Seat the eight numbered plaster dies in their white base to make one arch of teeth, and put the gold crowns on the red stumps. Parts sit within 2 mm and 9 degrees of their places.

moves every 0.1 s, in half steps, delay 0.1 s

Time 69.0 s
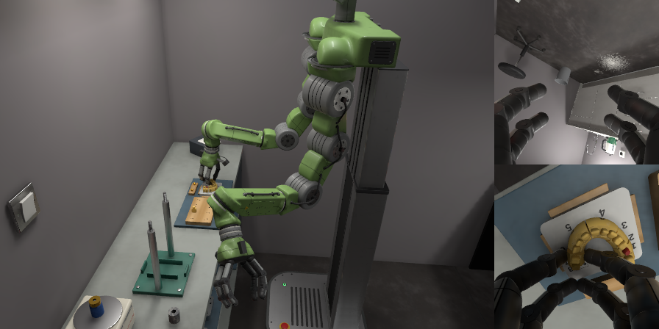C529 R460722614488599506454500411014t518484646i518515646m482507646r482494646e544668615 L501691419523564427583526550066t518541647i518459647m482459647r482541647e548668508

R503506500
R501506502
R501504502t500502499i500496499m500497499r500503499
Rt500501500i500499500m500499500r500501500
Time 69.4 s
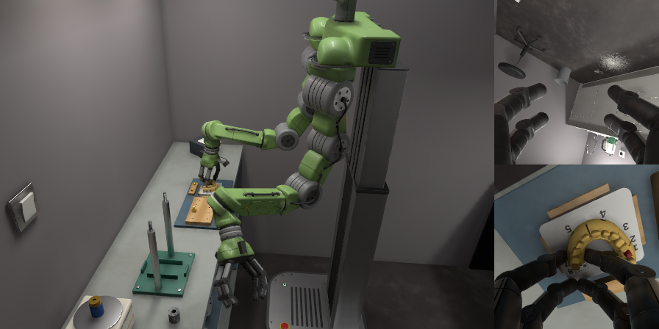C529 R460723614488599506454500411014t518484646i518515646m482507646r482494646e544668615 L501691419523564427583526550066t518541647i518459647m482459647r482541647e548668508

Rt500499500i500501500m500501500r500499500
Rt500499500i500501500m500501500r500499500
Rt500498500i500502500m500502500r500498500
Rt500497500i500503500m500503500r500497500
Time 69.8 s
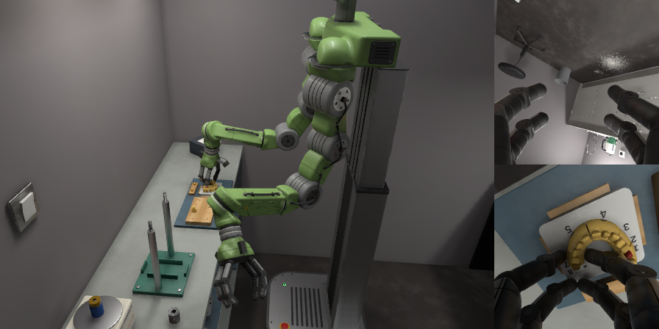C529 R460723614488599506454500411017t518483647i518516647m482508646r482493646e544668615 L501691419523564427583526550066t518541647i518459647m482459647r482541647e548668508

Rt500496500i500505500m500507500r500493500
Rt500498500i500503500m500510500r500489500
Rt500501500i500501500
Rt500501500
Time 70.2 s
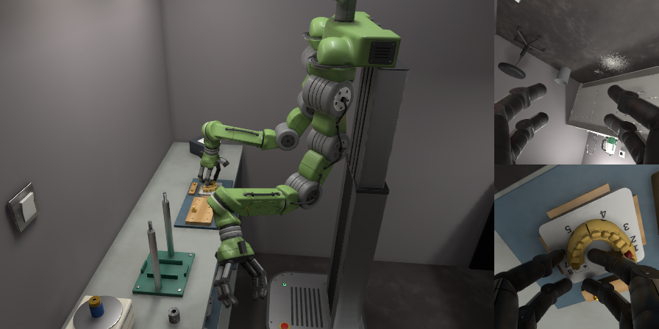C529 R460723614488599506454500411024t518479647i518520647m482515646r482485646e544668615 L501691419523564427583526550066t518541647i518459647m482459647r482541647e548668508

hold
hold
R501494502
R501486502
R503474500
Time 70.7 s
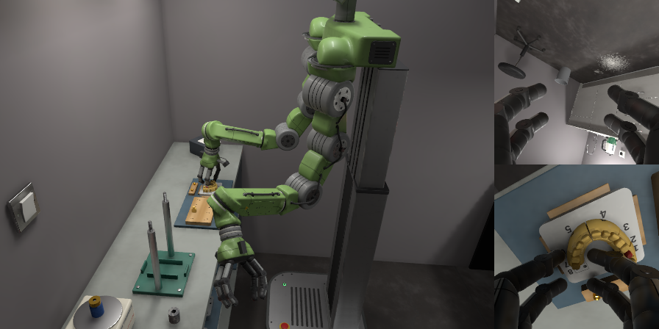C529 R460723614488599506454500411023t518480647i518520647m482519646r482481646e544668615 L501691419523564427583526550066t518541647i518459647m482459647r482541647e548668508

R503466500500502500500
R503464495500508500500
R504466489501516502500
R506476479501530502500
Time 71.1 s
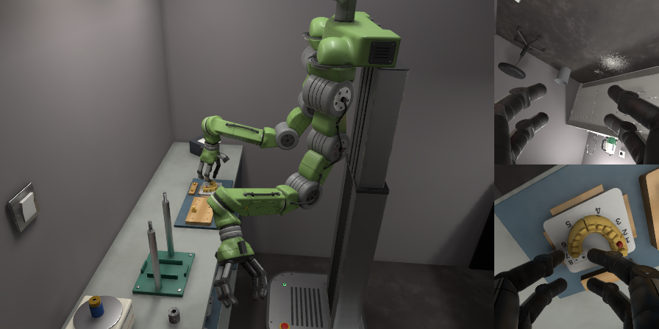C529 R460717614488599506451499413023t518480647i518520647m482519646r482481646e544667614 L501691419523564427583526550066t518541647i518459647m482459647r482541647e548668508

R508484469501542502500
R509492458501552502500
R512496453503558503500
R512498450504562502500
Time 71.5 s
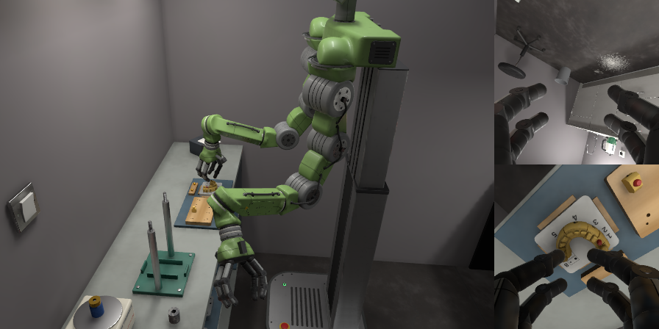C529 R461713607489599511429500430023t518480647i518520647m482519646r482481646e543666612 L501691419523564427583526550066t518541647i518459647m482459647r482541647e548668508

R514500449504564502500
R513500447503564503500
R514502449501562502500
R512506453503556500500
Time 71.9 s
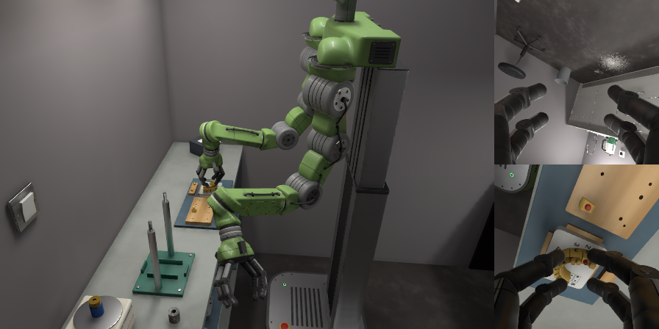C529 R464713596494598518405500469023t518480647i518520647m482519646r482481646e541664607 L501691419523564427583526550066t518541647i518459647m482459647r482541647e548668508

R510508460503548500500
R509510471501536502500
R506508482500524500500
R503504492
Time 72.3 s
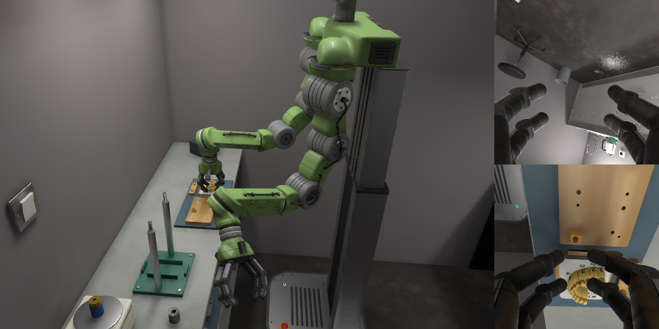C529 R466715588500598521400500503023t518480647i518520647m482519646r482481646e537661603 L501691419523564427583526550066t518541647i518459647m482459647r482541647e548668508

hold
hold
hold
R501506502
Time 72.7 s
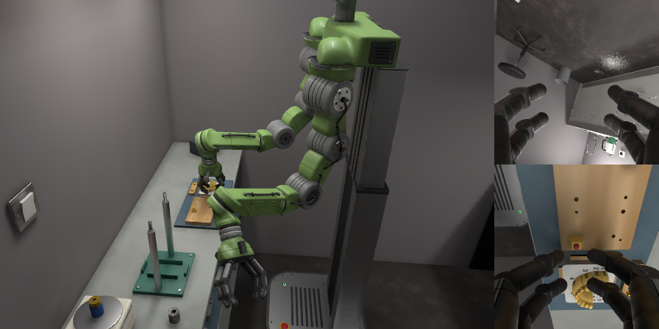C529 R466716586502598521400500508023t518480647i518520647m482519646r482481646e536660602 L501691419523564427583526550066t518541647i518459647m482459647r482541647e548668508

R500514500
R500522500500498500500
R503526500
R504524502
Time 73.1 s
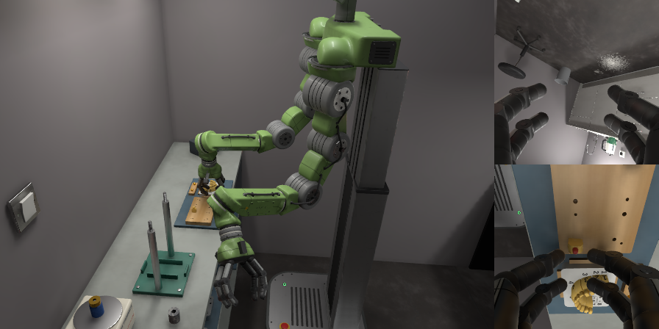C529 R466719586502598521400500508023t518480647i518520647m482519646r482481646e536661602 L501691419523564427583526550066t518541647i518459647m482459647r482541647e548668508

R503518503t500503500i500497500m500498500r500502500
R501510502t500505500i500495500m500496500r500504500
R501504502t500505500i500495500r500504500
Rt500505500i500495500m500496500r500504500
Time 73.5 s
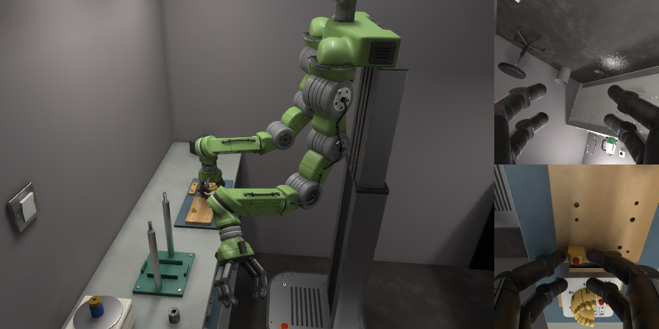C529 R466723586502598521400500507020t518482647i518518647m482518646r482482646e536662602 L501691419523564427583526550066t518541647i518459647m482459647r482541647e548668508

Rt500501500i500499500m500496501r500505501
Rr500504500
Rt500500499i500500499m500496500r500505500
Rm500494500r500506500
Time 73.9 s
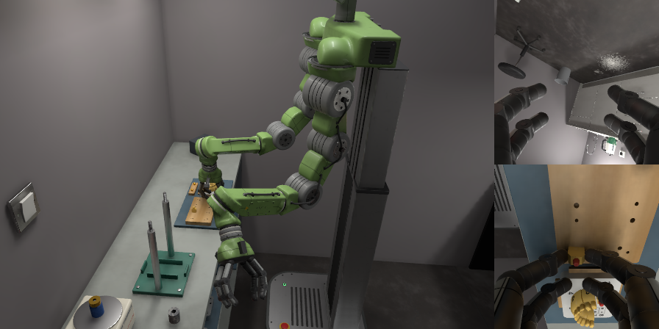C529 R466723586502598521400500507016t518484647i518516647m482513647r482487647e536662602 L501691419523564427583526550066t518541647i518459647m482459647r482541647e548668508

Rm500494500
Rm500495500r500506500
Ri500499500m500498499r500502499
Rt500504499i500495498m500496497r500505497
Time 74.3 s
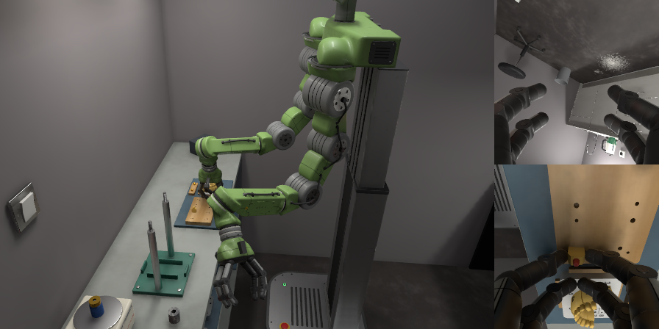C529 R466723586502598521400500507016t518484647i518517646m482508647r482493647e537662602 L501691419523564427583526550066t518541647i518459647m482459647r482541647e548668508

hold
Ri500494498m500495498
Ri500495499
Rm500496499
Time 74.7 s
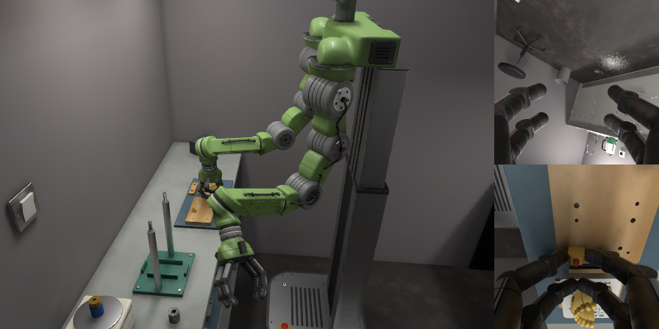C529 R466723586502598521400500507014t518485646i518516646m482507646r482494646e537662602 L501691419523564427583526550066t518541647i518459647m482459647r482541647e548668508

hold
hold
R501494502
R501488502
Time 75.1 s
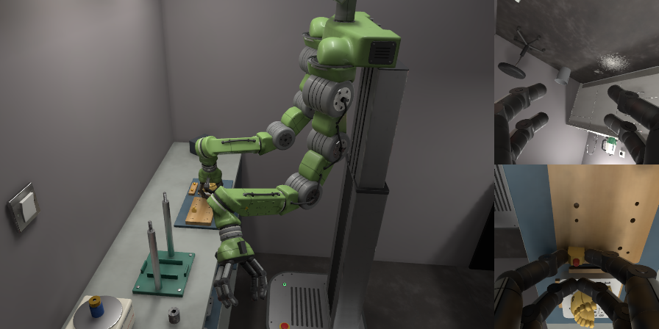C529 R466723586502598521400500507014t518485646i518516646m482507646r482494646e537662602 L501691419523564427583526550066t518541647i518459647m482459647r482541647e548668508

R501480502
R503472503498498501500
R501466507498492501500
R497464515500482500500e501502504
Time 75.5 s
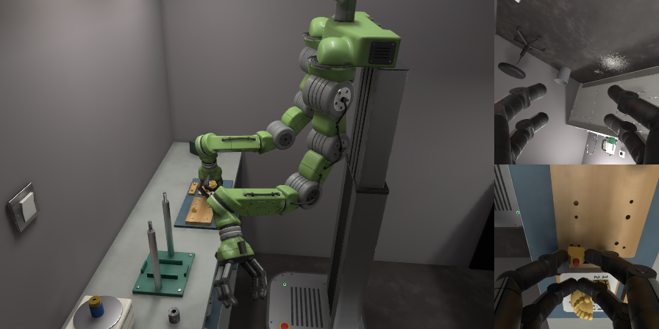C529 R466719586501598520400500507014t518485647i518516646m482507646r482494646e537661603 L501691419523564427583526550066t518541647i518459647m482459647r482541647e548668508

R494468524502470499500e501508507 Le499502498
R490474532502458499500
R487482540500446500500
R487490546500438500500
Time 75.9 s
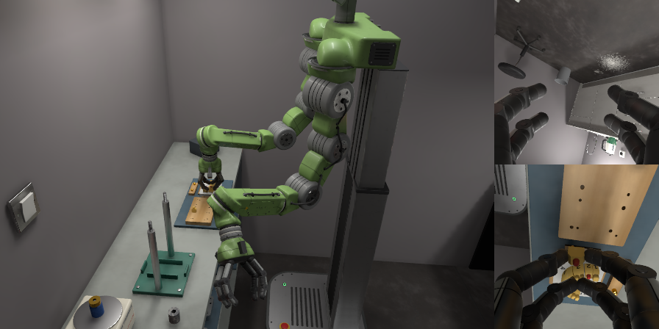C529 R464713590497598521401500486014t518485647i518516646m482507646r482494646e538662604 L501691419523564427583526550066t518541647i518459647m482459647r482541647e548668508

R486494549500434500500
R485496547500434500500
R487500546501434502500
R488500544501434502500
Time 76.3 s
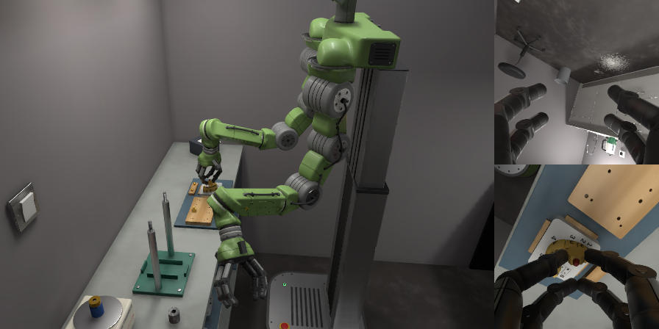C529 R461711600488598516418500443014t518485647i518516646m482507646r482494646e541665609 L501691419523564427583526550066t518541647i518459647m482459647r482541647e548668508

R488500544501434502500
R490498543501434502500
R491500539500440500500
R493504532500450500500
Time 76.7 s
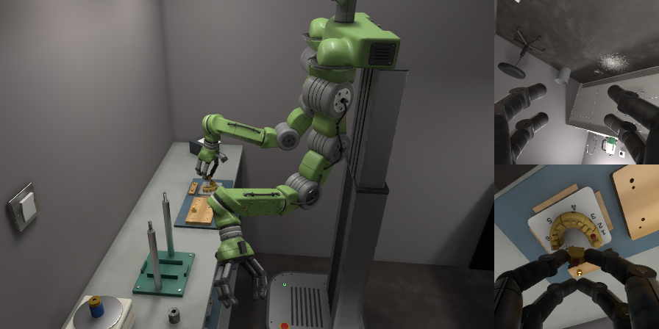C529 R458712608482598510449499414014t518485647i518516646m482507646r482494646e544667613 L501691419523564427583526550066t518541647i518459647m482459647r482541647e548668508

R494508524501464502500
R497514515503476500500
R499520508501488502500
R501522504500496500500
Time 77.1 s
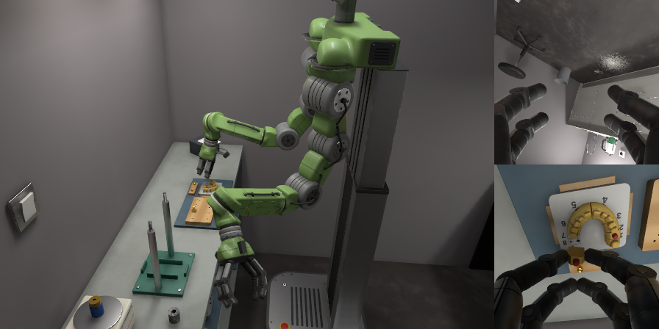C529 R456714614479598504481500402014t518485647i518516646m482507646r482494646e544668615 L501691419523564427583526550066t518541647i518459647m482459647r482541647e548668508

R504522502
R503520500
R503514500
R501508502
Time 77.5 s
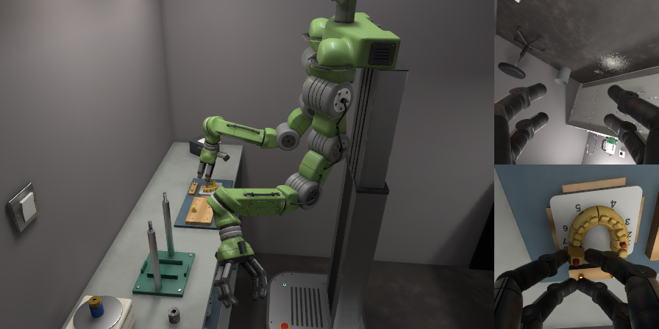C529 R456718614480598504483500402014t518485647i518516646m482507646r482494646e545669615 L501691419523564427583526550066t518541647i518459647m482459647r482541647e548668508

hold
hold
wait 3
R504500499
R506502500501500502500
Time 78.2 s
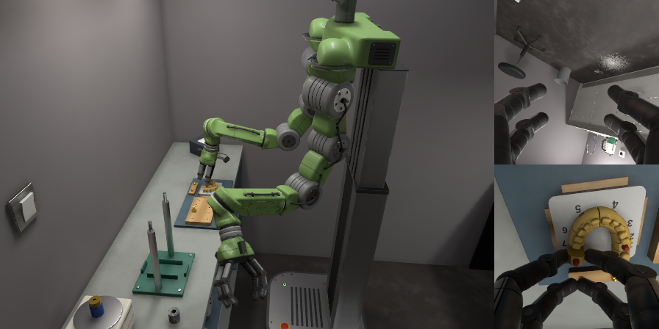C529 R456720614479598504482500402014t518485647i518516646m482507646r482494646e545669615 L501691419523564427583526550066t518541647i518459647m482459647r482541647e548668508

R506502500
R506502500
R503502500
R501504502
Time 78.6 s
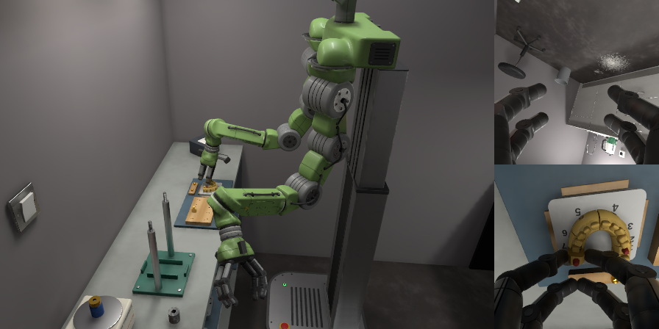C529 R456720614479598504482501402014t518485647i518516646m482507646r482494646e546669615 L501691419523564427583526550066t518541647i518459647m482459647r482541647e548668508

R501506502
R501506502
hold
hold
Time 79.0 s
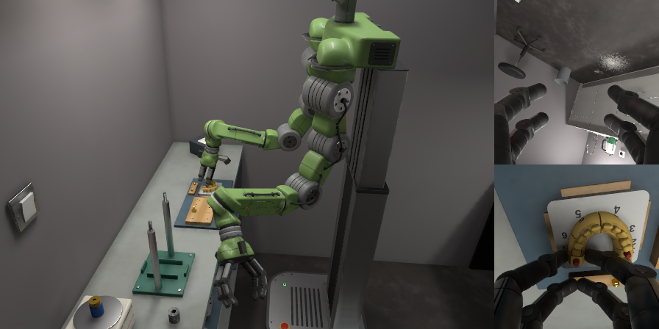C529 R457721614479598504482501402014t518485647i518516646m482507646r482494646e546669615 L501691419523564427583526550066t518541647i518459647m482459647r482541647e548668508

hold
R501502502
R501506502
R501506502
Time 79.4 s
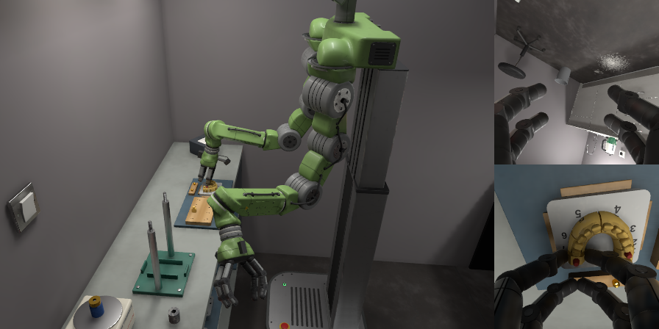C529 R456722614479598504483501402014t518485647i518515646m482507646r482494646e546669615 L501691419523564427583526550066t518541647i518459647m482459647r482541647e548668508

R503504500t500503499i500497499m500497499r500503499
Rt500501500i500499500m500499500r500501500
Rt500499500i500501500m500501500r500499500
Rt500498500i500501500m500501500r500499500
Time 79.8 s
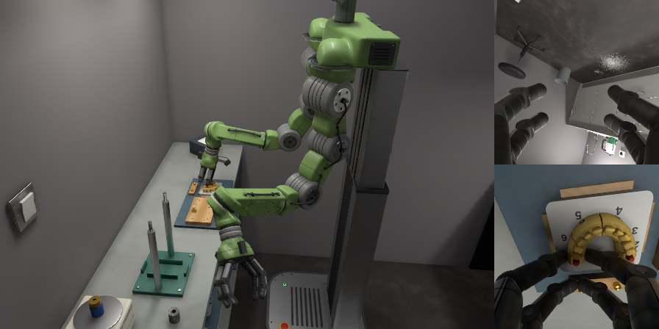C529 R457723614479598505483501402015t518485647i518516647m482507646r482494646e547669615 L501691419523564427583526550066t518541647i518459647m482459647r482541647e548668508

Rt500498500i500502500m500502500r500498500
Rt500497500i500503500m500503500r500497500
Rt500496500i500505500m500507500r500493500
Rt500498500i500503500m500510500r500490500
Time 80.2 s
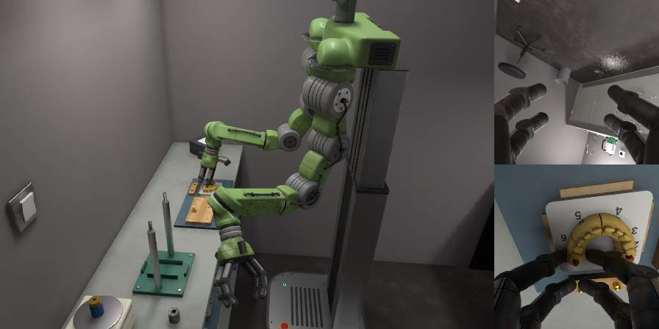C529 R457723614479598504482501402020t518482647i518518647m482510646r482491646e547669615 L501691419523564427583526550066t518541647i518459647m482459647r482541647e548668508

Ri500501500r500491500
Ri500499500m500506500
hold
Rr500498500
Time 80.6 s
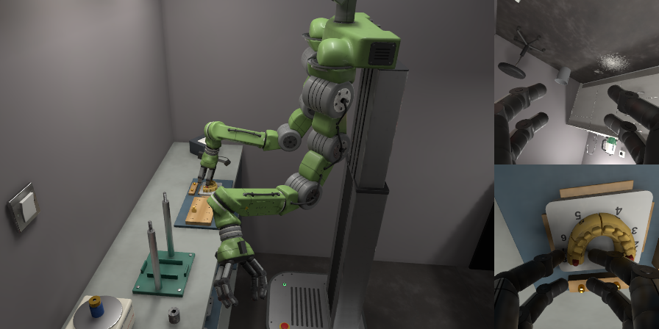C529 R457723614479598504482501402024t518480647i518520647m482519646r482482646e547669615 L501691419523564427583526550066t518541647i518459647m482459647r482541647e548668508

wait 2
R501492502
R501484502
R501474502
R503468500500502500500
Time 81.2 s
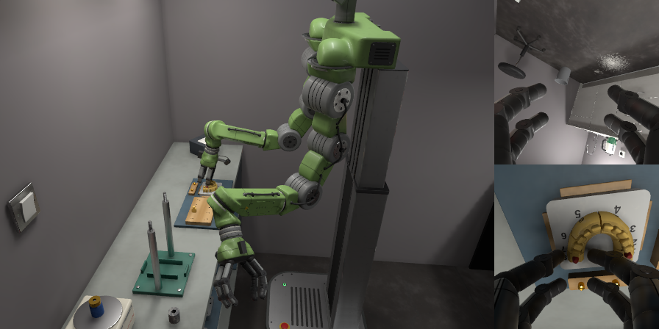C529 R456722614479598504482501402023t518480647i518520647m482519646r482480646e546669615 L501691419523564427583526550066t518541647i518459647m482459647r482541647e548668508

R501466492500510500500
R497468481500518500500
R495476467500530500500
R492484454500542500500
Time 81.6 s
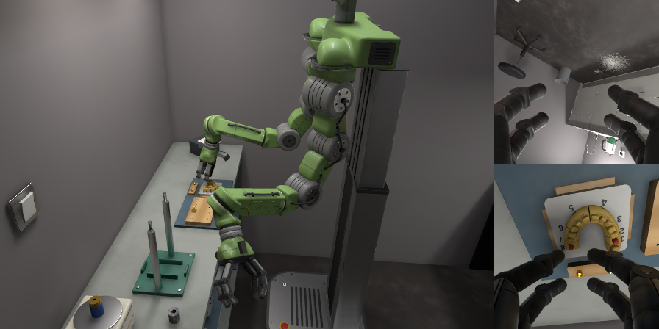C529 R456715612479598506476501403023t518480647i518520647m482520646r482480646e545668614 L501691419523564427583526550066t518541647i518459647m482459647r482541647e548668508

R490490440499554498500
R490496430499562498500
R490498427500566500500
R492498426498566501500
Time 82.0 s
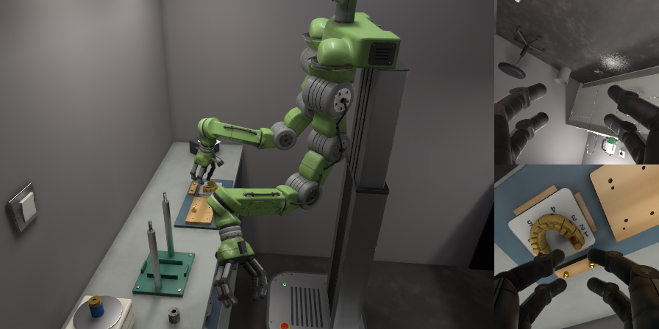C529 R454713600483598513442501419023t518480647i518520647m482520646r482480646e539665609 L501691419523564427583526550066t518541647i518459647m482459647r482541647e548668508

R492498426498566501500
R492500426498568501500
R493500424498568501500
R494500426498566501500
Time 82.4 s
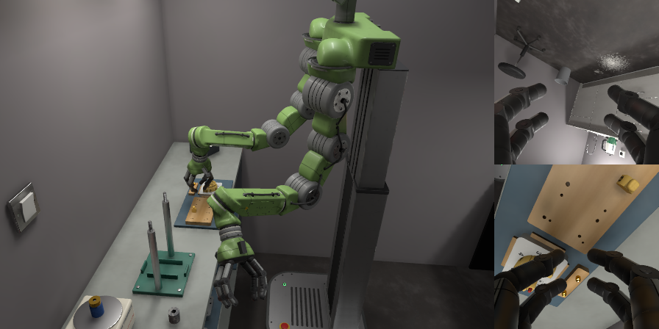C529 R452713584491598520411501455023t518480647i518520647m482520646r482480646e529658600 L501691419523564427583526550066t518541647i518459647m482459647r482541647e548668508

R494504431498558501500
R496508443497550503500
R498510457497538503500
R501508473497524500500
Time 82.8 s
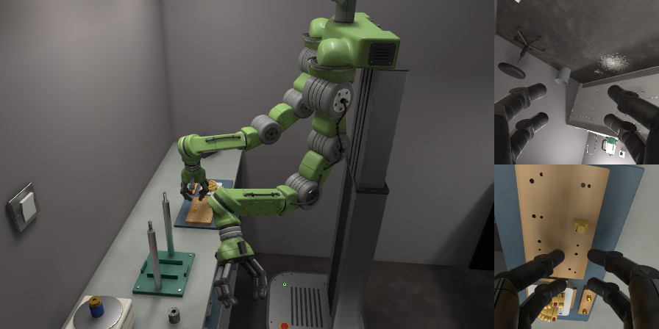C529 R451714569499598522400500497023t518480647i518520647m482520646r482480646e520650591 L501691419523564427583526550066t518541647i518459647m482459647r482541647e548668508

R502504487497512500500
R503500497
hold
hold
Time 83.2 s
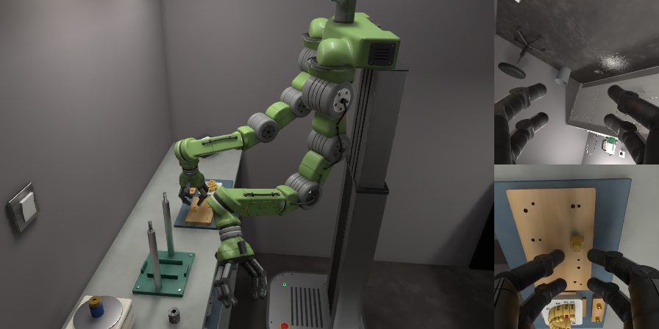C529 R451716565502598521400500509023t518480647i518520647m482520646r482480646e518647589 L501691419523564427583526550066t518541647i518459647m482459647r482541647e548668508

R500506503e495484497 Le500486500
R500516503
R500522503
R503528503
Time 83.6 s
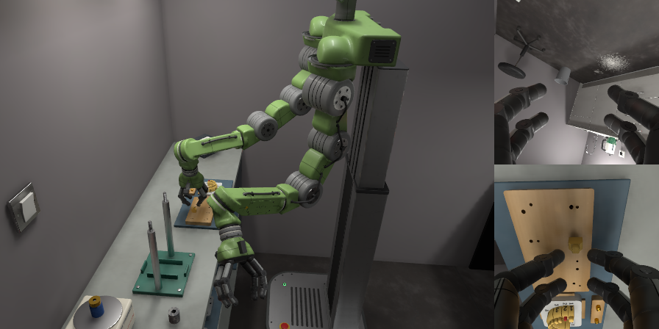C529 R450717565502598521400500508023t518480647i518520647m482520646r482480646e517645588 L501691419523564427583526550066t518541647i518459647m482459647r482541647e548666509

R501522502
R503518500t500503500i500497500m500498500r500502500
R503510500t500506500i500495500m500496500r500504500
Ri500495500m500496500
